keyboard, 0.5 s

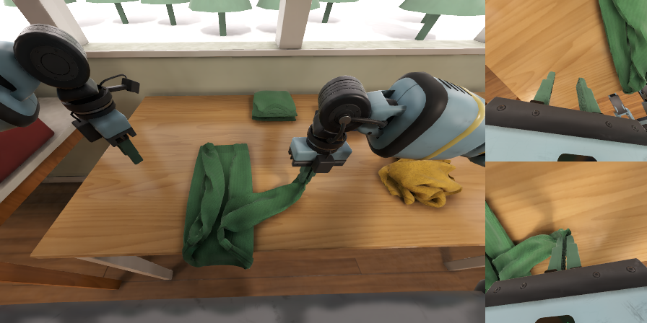R 164 351 244, 0 100 0, 100 0 2, 4. L -273 290 271, 0 100 0, 79 0 -62, 39. Base. Head -1 50. Camera 424, 0 76 65, 100 0 0

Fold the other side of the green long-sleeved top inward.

R> a57 r80 s12 q8 x1
